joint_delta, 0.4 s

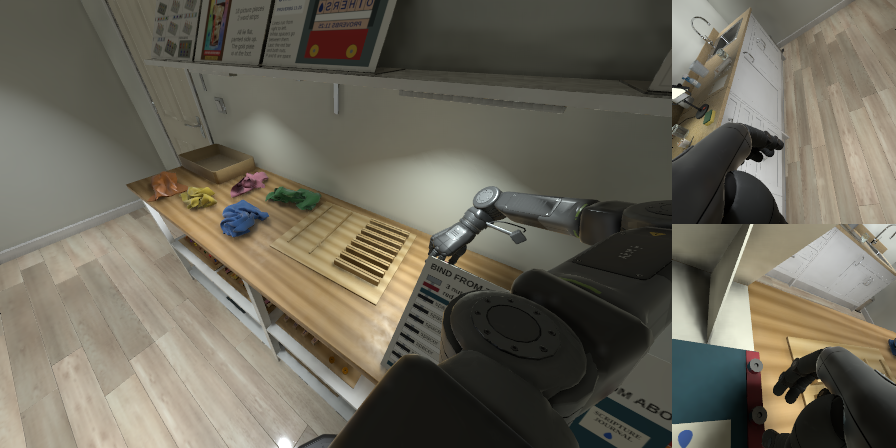R joints 76 113 -102 84 137 -75 -110, 158 -593 100, 0 0 -100, 41 91 0, 35, tips 15 22 125, 24 71 126, 6 72 125, -10 41 66, -22 39 59. L joints 96 94 -57 141 84 -105 70, 275 380 344, 0 0 -100, -87 -50 0, 96, tips 15 12 123, 21 -106 124, 4 -106 125, -13 -107 122, -28 -104 102. Torso joints 374. Base. Head -43 39. Camera 52 -60 618, 57 -53 -62, -68 -73 0

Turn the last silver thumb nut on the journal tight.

R493452627460473421593538t500478500i500521500m500521500r500500500l500500501 L500499500499499500500500 B500500500 E501500
